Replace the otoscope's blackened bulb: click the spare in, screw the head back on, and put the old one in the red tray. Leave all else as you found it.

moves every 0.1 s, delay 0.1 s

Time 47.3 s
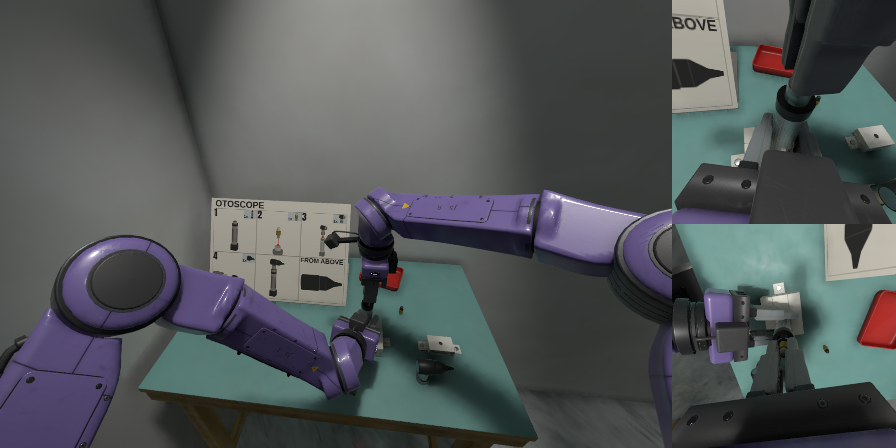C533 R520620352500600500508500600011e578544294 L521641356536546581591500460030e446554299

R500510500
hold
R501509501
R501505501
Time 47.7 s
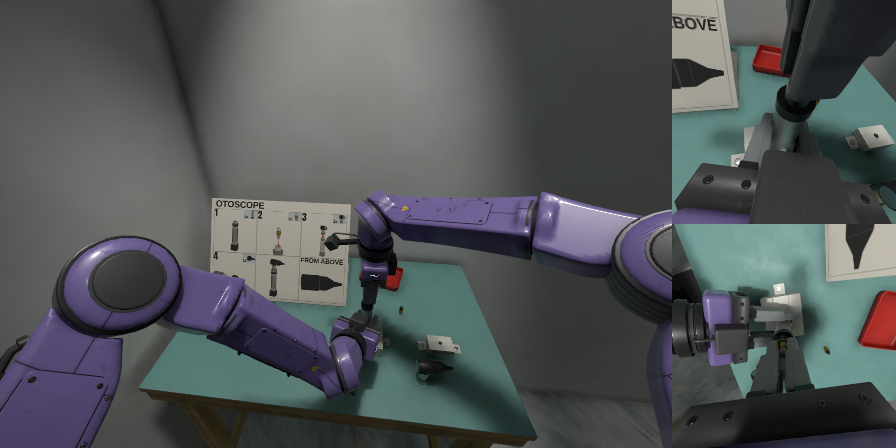C533 R520620352500600500508500600011e578545295 L521641356536545581591500460030e446555300

R501502501
R501500501
R501498501
hold
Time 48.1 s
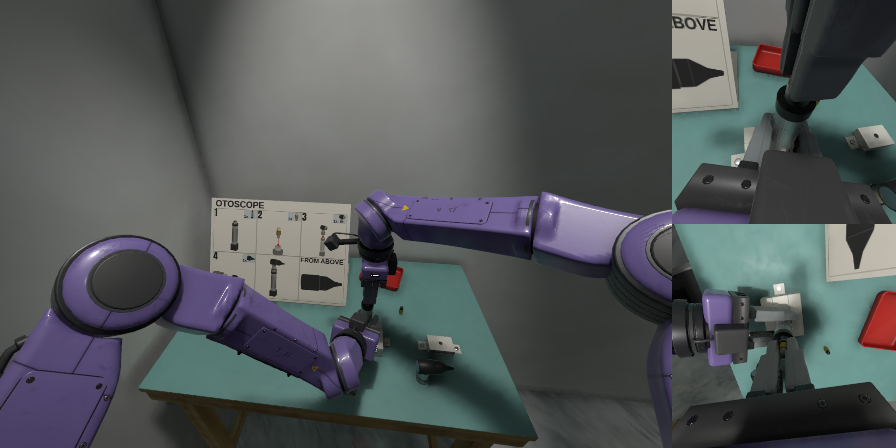C533 R520620352500600500508500600011e578545294 L521641356536546581591500460030e446554299

hold
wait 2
R500499500501500500523
hold
hold
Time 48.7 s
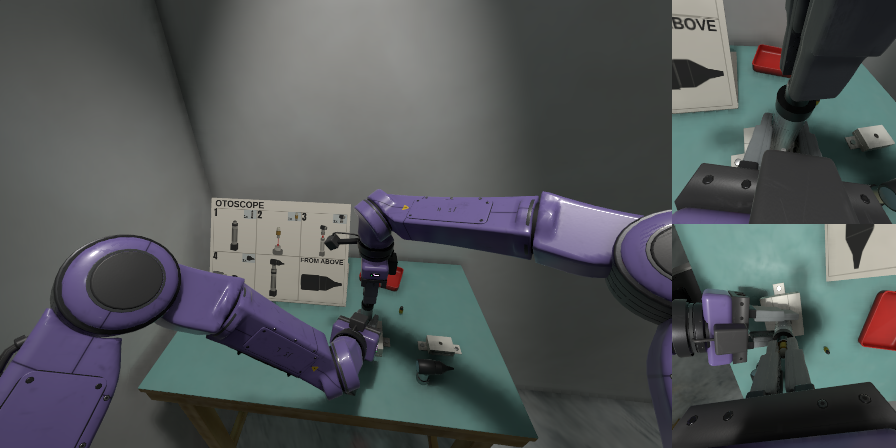C533 R520620352500600500508500600011e578545294 L521641356536546581591500460030e446554299

hold
hold
R500496500
R501489499500500500522
R503477498
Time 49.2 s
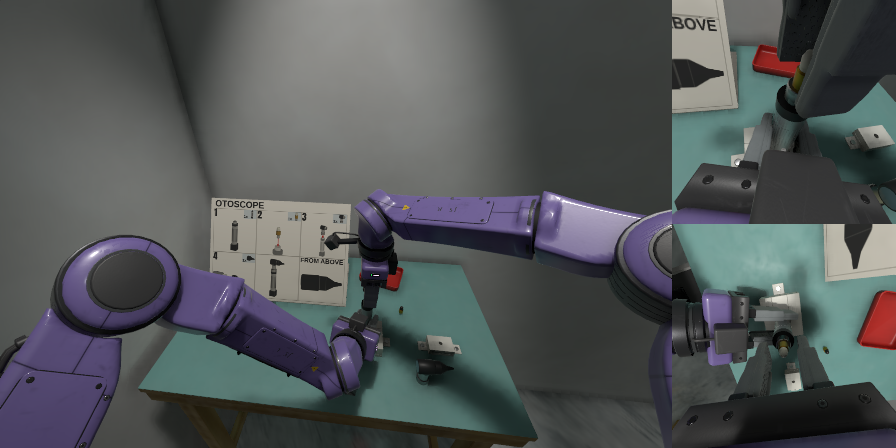C533 R520620352500600500508500600034e578544294 L521641356536546581591500460030e446554299

R507470494
R521474483
R536485471
R548497462e547489467
